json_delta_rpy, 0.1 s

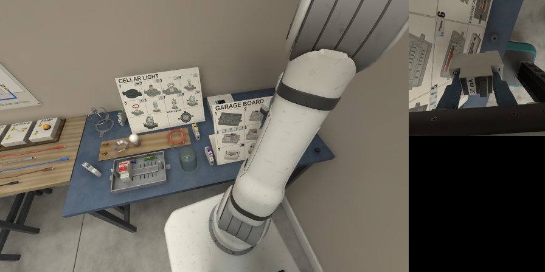R 331 -272 206, -2 2 -100, -98 -21 1, 44. Base. Head -19 53. Camera -6 126 758, 57 -20 -80, -33 -94 0

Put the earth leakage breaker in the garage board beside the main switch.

{"arm": {"position": {"x": 4.5, "y": 27.7, "z": 3.3}, "rotation": {"roll": -0.5, "pitch": -0.3, "yaw": -0.8}, "grip": 0.30}}
